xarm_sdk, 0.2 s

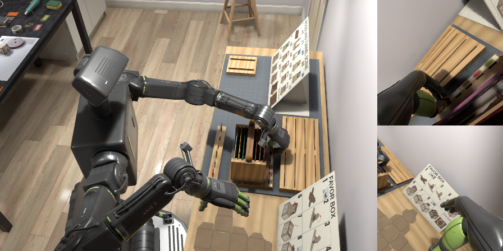R 374 -344 383, 0 0 -100, 100 0 0, 96, tips 15 -12 123, 21 106 124, 4 106 125, -13 107 122, -28 104 102. L 637 75 69, -18 23 -96, -93 29 25, 0, tips 15 -39 125, 24 -55 125, 7 -54 125, -10 -41 61, -22 -40 55. Base. Camera 308 -893 1332, -1 67 -74, 100 -7 -7
right.set_servo_cartesian([373.6, -344.1, 382.7, -179.9, -0.1, 90.0])
right.set_gripper_position(850)
right.move_thumb(14.9, -12.1, 123.1)
right.move_index(21.1, 105.6, 124.2)
right.move_middle(3.9, 106.3, 125.3)
right.move_ring(-12.5, 106.7, 121.6)
right.move_little(-28.2, 104.4, 102.2)
left.set_servo_cartesian([636.6, 75.2, 69.3, 165.6, 9.2, -109.7])
left.set_gripper_position(0)
left.move_thumb(14.9, -39.1, 124.5)
left.move_index(23.8, -54.7, 125.4)
left.move_middle(6.6, -53.5, 125.3)
left.move_ring(-9.6, -40.6, 60.8)
left.move_little(-21.7, -40.2, 54.9)
base.move(0.0, 0.0, 0.0)

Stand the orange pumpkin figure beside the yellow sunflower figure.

right.set_servo_cartesian([373.7, -344.0, 382.8, -179.9, 0.0, 90.0])
right.move_thumb(14.9, -12.0, 123.1)
left.set_servo_cartesian([635.6, 78.0, 68.0, 165.5, 6.0, -109.1])
left.move_thumb(15.8, -44.0, 122.9)
left.move_index(23.4, -52.9, 124.8)
left.move_middle(6.3, -52.0, 124.2)
left.move_ring(-9.7, -40.7, 61.6)
left.move_little(-21.5, -40.2, 54.8)
